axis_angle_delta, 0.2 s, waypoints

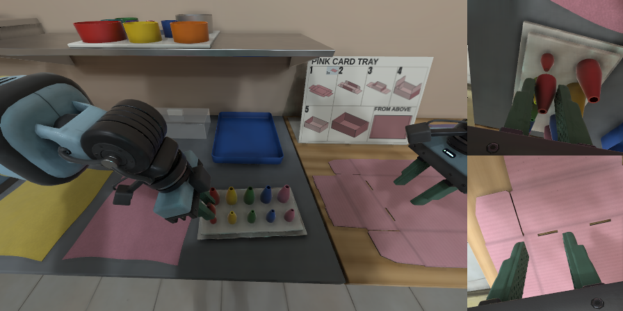R 412 -367 112, 1 1 -100, 100 1 1, 38. L 376 61 80, 4 -36 -93, 100 9 1, 22. Base. Head 2 44. Camera 216 2 392, 72 2 -70, 3 -100 0

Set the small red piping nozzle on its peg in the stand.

right position: 0.0 0.0 0.0
left position: -0.1 -0.1 -0.6; rotation: 0.11 -0.06 0.99 0.1; gripper: 1.8
